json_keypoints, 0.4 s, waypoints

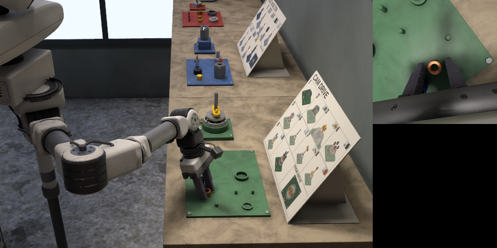R 685 72 904, 31 -6 -95, -19 -98 0, 38. Base. Camera 924 -1001 1734, -23 84 -49, 97 26 -1
{"arm": {"points": [648.8, 79.5, 1018.2, 691.0, 100.8, 904.2, 679.9, 43.7, 904.2]}, "base": [0.0, 0.0, 0.000]}

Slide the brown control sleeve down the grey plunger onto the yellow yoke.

{"arm": {"points": [648.4, 78.8, 1018.1, 688.9, 90.5, 904.3, 681.9, 53.9, 904.1]}}
